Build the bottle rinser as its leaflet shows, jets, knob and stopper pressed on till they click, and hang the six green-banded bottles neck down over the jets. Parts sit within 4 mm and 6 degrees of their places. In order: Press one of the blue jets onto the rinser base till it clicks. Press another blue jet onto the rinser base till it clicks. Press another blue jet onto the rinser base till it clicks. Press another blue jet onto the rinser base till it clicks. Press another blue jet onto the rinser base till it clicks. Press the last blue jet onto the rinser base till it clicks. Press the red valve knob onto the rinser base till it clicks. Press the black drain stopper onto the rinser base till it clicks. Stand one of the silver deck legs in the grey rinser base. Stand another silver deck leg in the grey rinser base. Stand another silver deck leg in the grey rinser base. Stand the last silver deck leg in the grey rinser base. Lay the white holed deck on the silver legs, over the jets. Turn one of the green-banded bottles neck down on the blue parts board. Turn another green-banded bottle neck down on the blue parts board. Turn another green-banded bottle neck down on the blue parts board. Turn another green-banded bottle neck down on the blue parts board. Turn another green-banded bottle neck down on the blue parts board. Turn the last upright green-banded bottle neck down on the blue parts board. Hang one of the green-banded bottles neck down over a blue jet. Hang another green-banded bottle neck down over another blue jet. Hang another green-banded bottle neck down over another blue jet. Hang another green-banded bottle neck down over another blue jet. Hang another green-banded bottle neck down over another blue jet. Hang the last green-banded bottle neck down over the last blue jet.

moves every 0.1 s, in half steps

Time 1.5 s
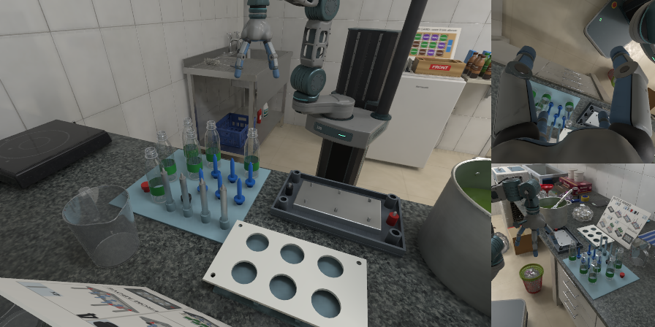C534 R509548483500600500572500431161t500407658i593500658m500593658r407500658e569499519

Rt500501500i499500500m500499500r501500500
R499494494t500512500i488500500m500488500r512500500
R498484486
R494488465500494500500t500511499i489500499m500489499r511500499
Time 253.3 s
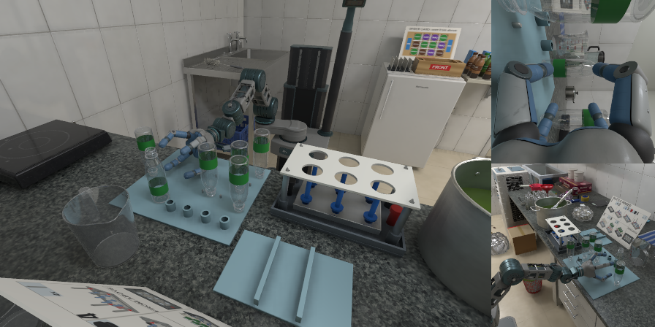C534 R447599407454500411437429533098t500442657i558500657m500558657r442500657e506569524

R491498475500478500500
R494498487
hold
R500500498
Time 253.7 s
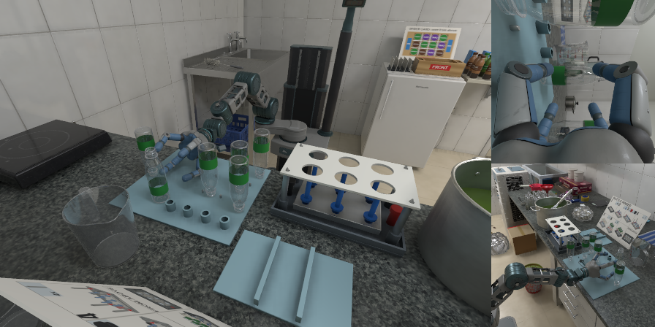C534 R446599404462500408434429527098t500442657i558500657m500558657r442500657e501572523

hold
hold
R494500487
R491498473
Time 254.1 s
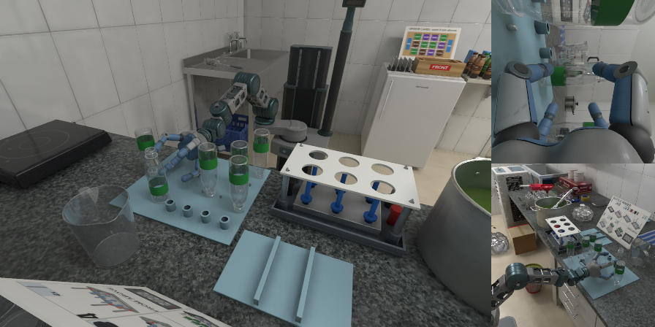C534 R445599402462500407434429527098t500442657i558500657m500558657r442500657e501572522

R485500458
R482500452
R480500448
R480500450t500505500i495500500m500495500r505500500
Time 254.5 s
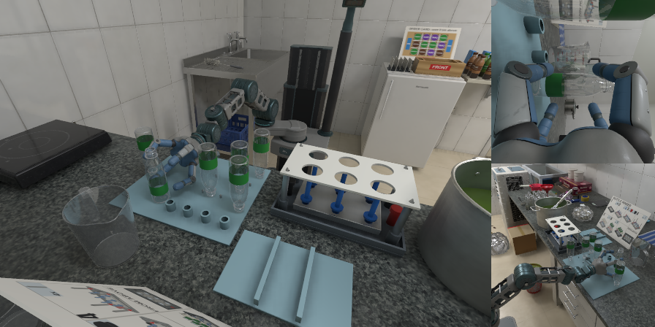C534 R441599391462500407434429526097t500442657i558500657m500558657r442500657e498577514

R485500462t500504500
R491500475t500505500
R495498489t500512500i488500500m500488500r512500500
Rt500512500i488500500m500488500r512500500
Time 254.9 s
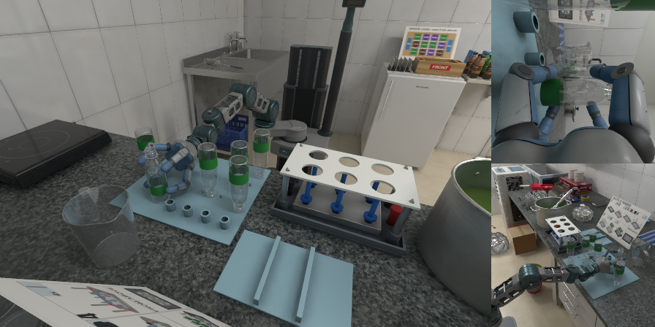C534 R439599387462500407434429526079t500452657i550500658m500550658r450500657e497580508

Rt500512500i488500500m500488500r512500500
Rt500500501i499500500m500499500r501500500
Rt500502500i496500499m500496499r505500499
R500496500t500505499i493500498m500492498r509500498
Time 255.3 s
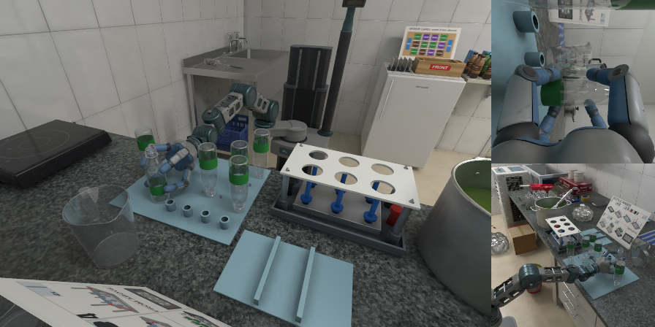C534 R439599387462500407434429526071t500455658i545500658m500545657r454500658e497580508

R500482500t500505498m500492498
R503468506t500508498i490500498m500491498r511500498
R512460529m500491498
R523460558e518462560
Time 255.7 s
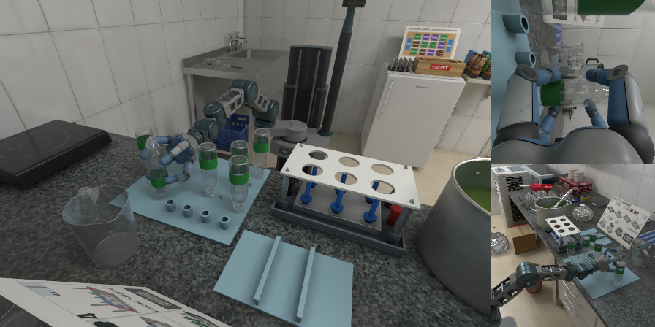C534 R441592391462500407434429527067t500457657i543500657m500543657r456500657e498577511

R535464588500500502500
R545474603503498510500
R545484585515498538500
R537492558529500569500
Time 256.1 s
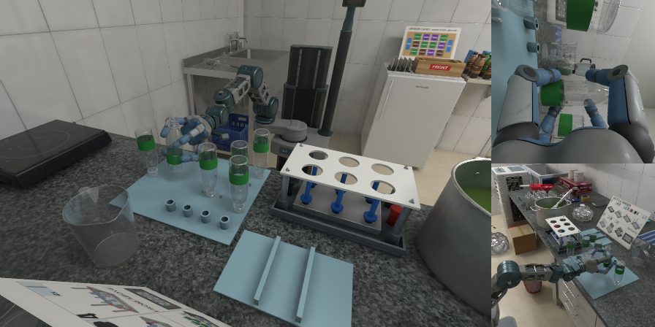C534 R449587409462499407449417521067t500457657i543500657m500543657r456500657e504566529

R532496534535500584500
R529496527535500588500
R529496523537500586500
R530498516537500586500
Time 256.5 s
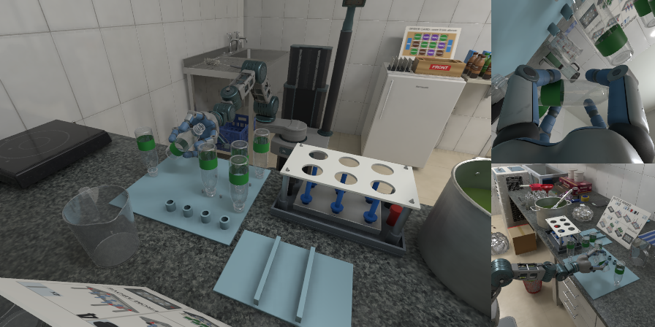C534 R456586415462500407509400496067t500457657i543500657m500543657r456500657e509562536

R530496514535500586500e519496520
R530500510535500586500
R531498508535500586500
R531498506535500586500
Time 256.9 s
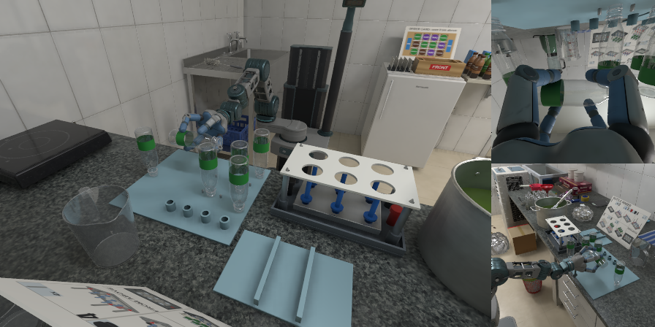C534 R462586417462500407565429474067t500457657i543500657m500543657r456500657e513561539

R531500504535500586500
R531500504535500586500
R534502500537500586500
R534500502535500588500
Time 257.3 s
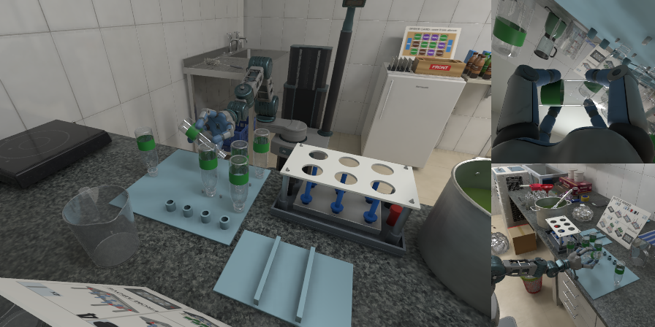C534 R468586418462500407592489462067t500457657i543500657m500543657r456500657e516559540

R536500500535500588500
R538502499535500586500e519498504
R542504501534500580500e521498505
R539508503529500573500e519500504
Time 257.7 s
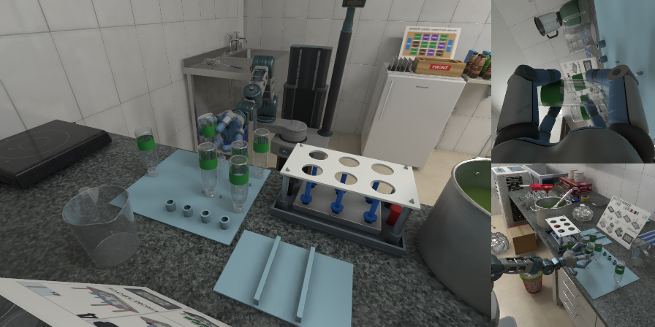C534 R477587418462500407579552468067t500457657i543500657m500543657r456500657e520558541

R532522502521500554500
R522540499512500533500
R512538499506500513500
R504530500
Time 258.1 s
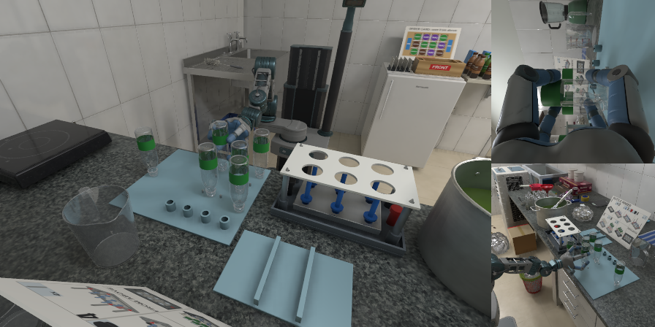C534 R481593418462500407566570473067t500457657i543500657m500543657r456500657e522559539

R500518500500500500500
R500510500
hold
hold
hold
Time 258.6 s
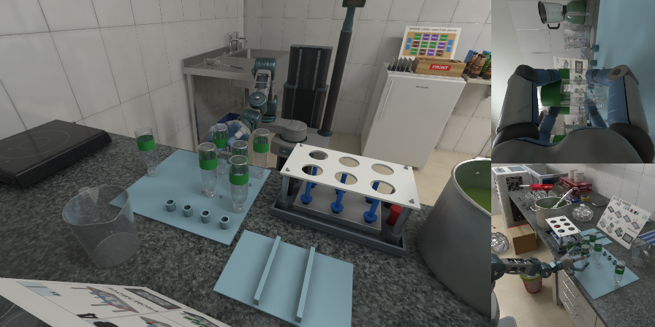C534 R481595418462500407566570473067t500457657i543500657m500543657r456500657e522559538

R500504500
R500510500
R500512500i492499498m499491498r510499497
R500510500t500504499i494499499m499493499r508499498
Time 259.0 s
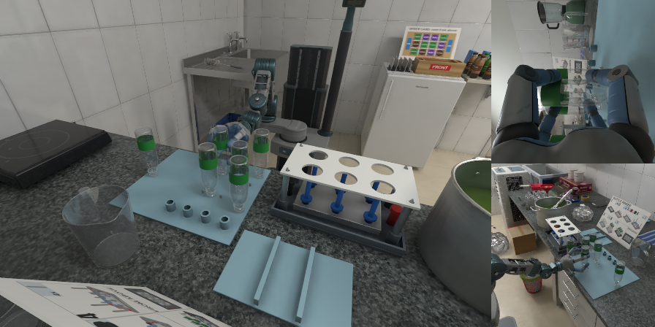C534 R481597418462500407566570473067t500457657i543500657m500543657r456500657e522560538

R500506500t500501500i498500500m500498500r503500500
Rt500499500i501500500m500501500r499500500
Rt500497500i503500500m500503500r497500500
Rt500495500i505500500m500505500r495500500
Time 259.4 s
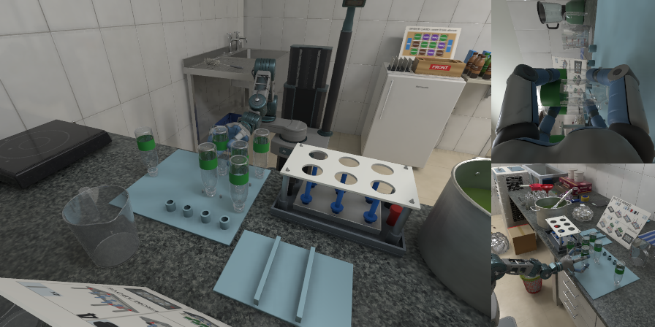C534 R481598418462500407566570473072t500455657i545500657m500545657r453500658e522560537

Rt500490500i510500500m500510500r491500500
Rm500508500r492500500
Rt500495500i506500500m500505500r495500500
Ri502500500r499500500
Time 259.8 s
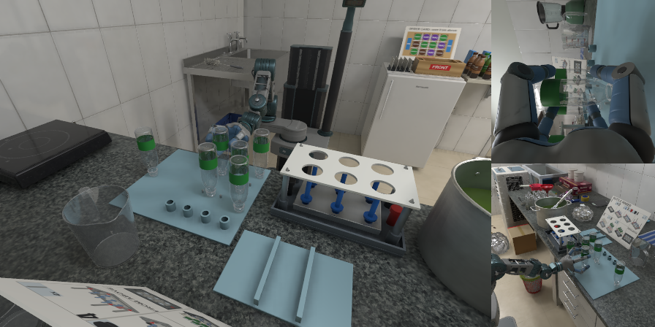C534 R481598418462500407566570473088t500446657i553500657m500553657r446500658e522560537

hold
R500500502t500495500i505500500m500505500r495500500
R506500513
R512500529t500496500r496500500
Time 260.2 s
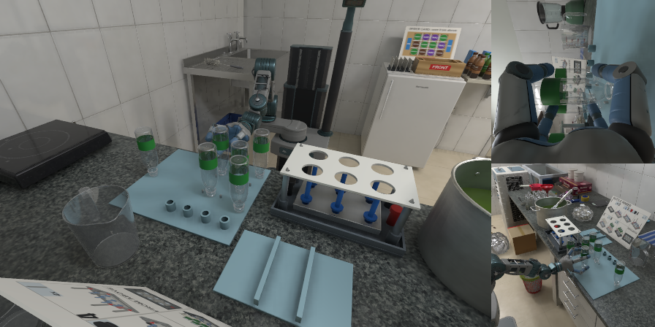C534 R482598420462500407566570473096t500442657i557500657m500557657r443500658e522560538

R520498544
R520498552
R518500546
R512502533
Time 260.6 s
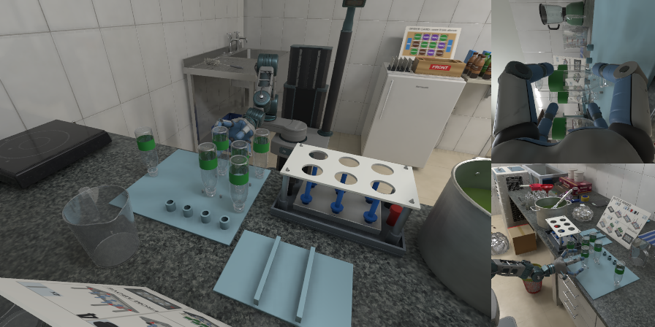C534 R485598430462500407566570473097t500442657i558500657m500558657r442500658e525557546

R506500515
R502500504
hold
hold
hold
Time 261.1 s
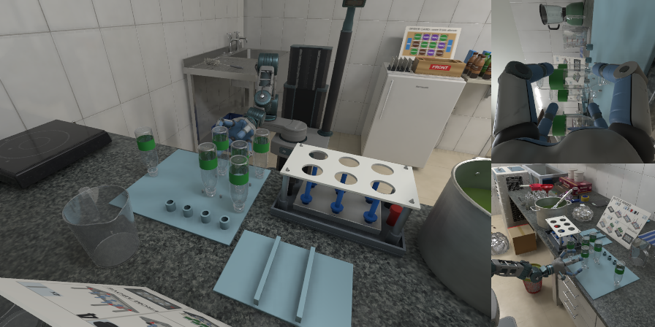C534 R486598431462500407566570473097t500442657i558500657m500558657r442500658e525556547

R500496500
R500490500e502494504
R500480500e502482502
R500470500e500470500
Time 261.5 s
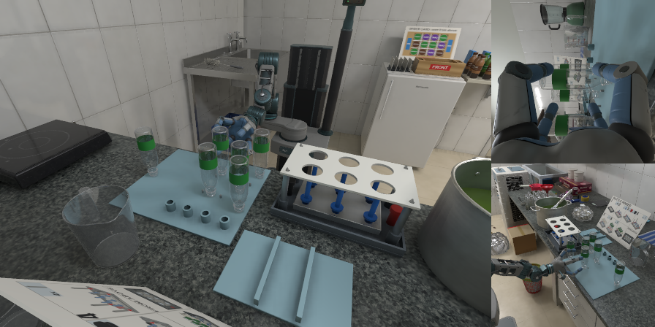C534 R486595431462500407566570473097t500442657i558500657m500558657r442500658e526554548

R500464500e498462500
R500454500e500458504
R500446500e501454506
R500450500e500456504
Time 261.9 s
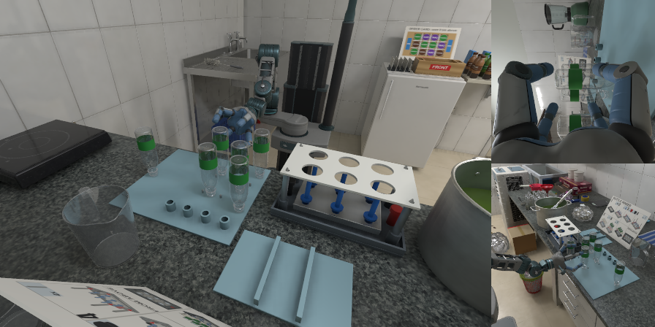C534 R486586431462500407566570473097t500442657i558500657m500558657r442500658e526546548

R498458500e500458502
R500458500e500456500
R500458500e500456500
R500458500e500456500
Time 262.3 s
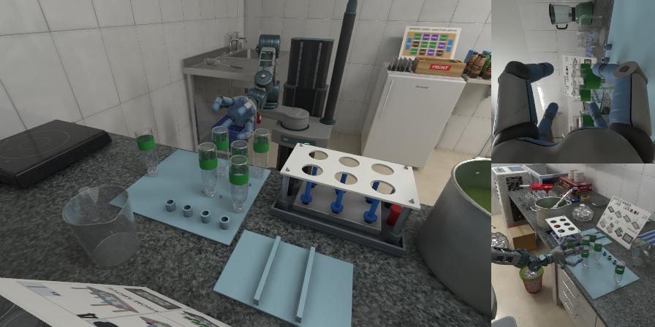C534 R486577431463500407566570473097t500442657i558500657m500558657r442500658e526537548

R500454502e500454500
R502454500e500454500
R500456500e500456500
R500458500e500458500
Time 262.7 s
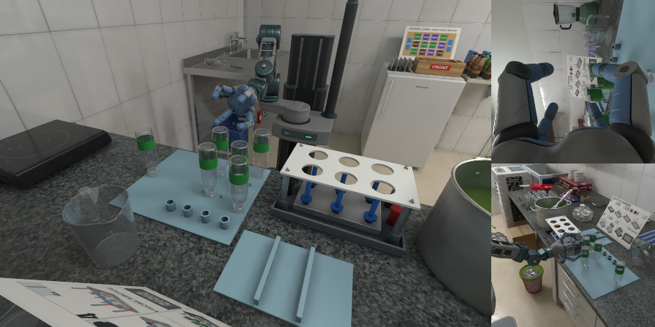C534 R486568431463500407566570473097t500442657i558500657m500558657r442500658e526527549

R500458500e500458500
R500462500e500460498
R500460500e500460500
R500460500e500460500
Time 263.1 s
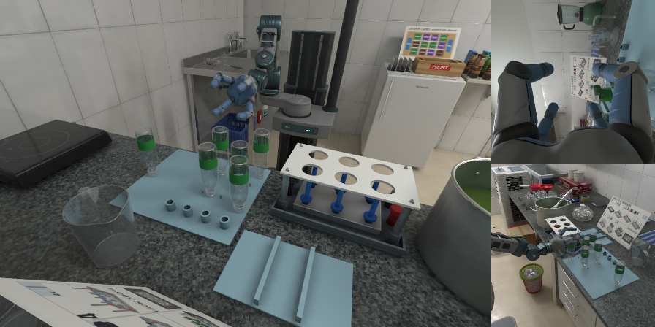C534 R486559431462500407566570473097t500442657i558500657m500558657r442500658e526519548

R500460500e500460500
R500458500e500460500
R500460500e500460500
R500462500e500460498
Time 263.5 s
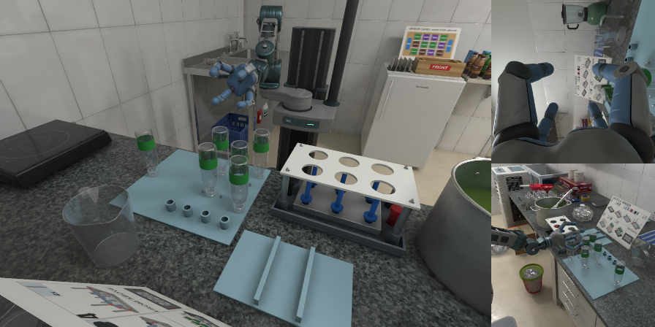C534 R486550431462500407566570473097t500442657i558500657m500558657r442500658e526510549

R500460500e500458500
R500458500e500458500
R500462500e500460498
R500472500e499464494
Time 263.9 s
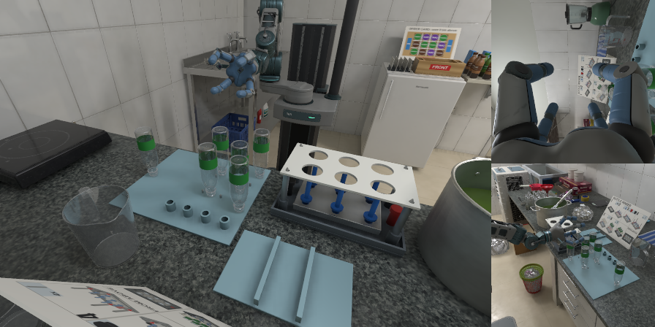C534 R486542431462500407566570473097t500442657i558500657m500558657r442500658e526502548

R500482500e499476494
hold
hold
hold
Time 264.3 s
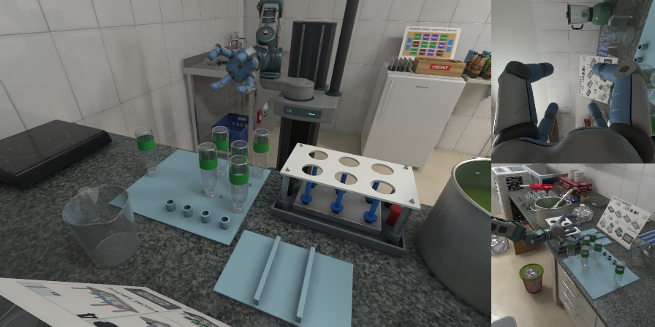C534 R486540431462500407566570473097t500442657i558500657m500558657r442500658e526499548

hold
R505492495502498500500t500507500i493500500m500493500r507500500
R513490490508496497500t500512500i488500500m500488500r512500500
R520498485519496492500t500512500i488500500m500488500r512500500
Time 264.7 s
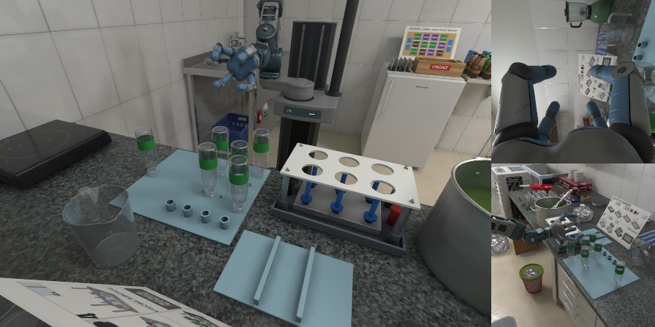C534 R488539430464504407567570477082t500450657i551500658m500551658r449500658e526498548

R528514480533494486500t500511500i488500500m500489500r512500500
R530522478544494480500t500503499i495500499m500495499r505500499
R531524476554494477500t500504500i496500500m500496500r504500500
R531522476560494477500i496500499m500496499r504500499
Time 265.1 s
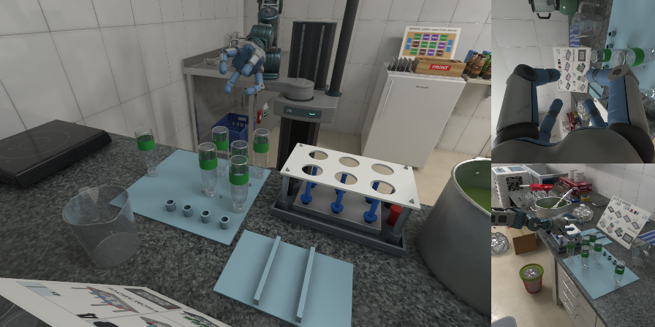C534 R494545425471539413577563502068t500457657i543500657m500543657r457500657e525495549

R531522476562496476500t500506499i492500498m500492498r509500498
R530522478564496476500t500501500i498500500m500498500r502500500
R528524478566496476500i501500501m500501501r499500501
R527526476566498478500
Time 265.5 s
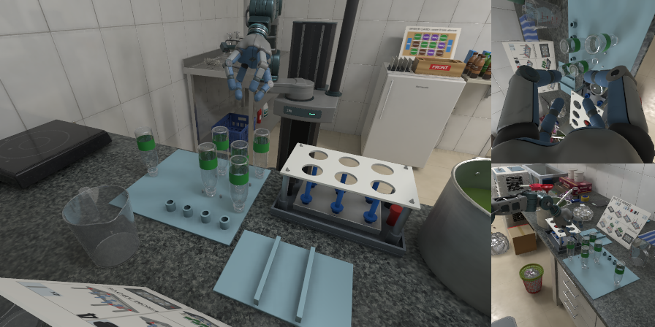C534 R500550421483577438586542529062t500459657i540500657m500540657r460500657e523496535

R529528474566498480500
R531530472566498482500
R529530472563498484500r499500500
R525528477549498490500
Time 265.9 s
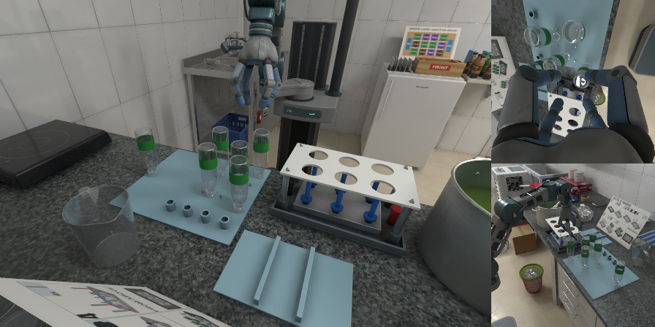C534 R507556416495597478589514543064t500459657i541500658m500541658r459500658e522504504

R520524481535500494500
R518522486528500495500
R518528486524498495500
R517542488518498496500
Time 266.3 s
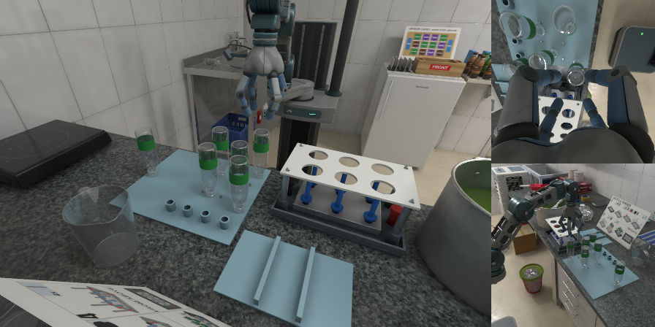C534 R511561413500600497589502546064t500459657i541500658m500541658r458500658e528510486

R513550492512498499500e519500475
R504542498e509492493
R504528500e502492502
R500516502e499496504
